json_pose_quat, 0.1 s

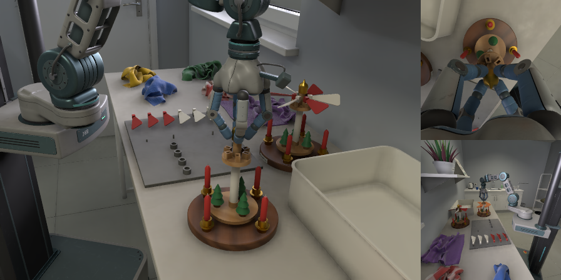R 616 -164 233, 0 -2 -100, -98 -19 0, 21, tips 0 -20 157, 20 0 157, 0 20 157, -20 0 157. Base. Camera 683 -854 563, -16 88 -45, 98 19 3
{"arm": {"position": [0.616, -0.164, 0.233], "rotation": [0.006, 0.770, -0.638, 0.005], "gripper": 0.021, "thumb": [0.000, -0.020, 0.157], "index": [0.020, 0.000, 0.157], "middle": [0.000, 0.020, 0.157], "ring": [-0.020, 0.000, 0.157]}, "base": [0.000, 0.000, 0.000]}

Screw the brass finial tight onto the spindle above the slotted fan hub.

{"arm": {"position": [0.616, -0.164, 0.231], "rotation": [0.008, 0.825, -0.565, 0.002], "gripper": 0.025, "thumb": [0.000, -0.023, 0.157], "index": [0.023, 0.000, 0.157], "middle": [0.000, 0.023, 0.157], "ring": [-0.023, 0.000, 0.157]}}
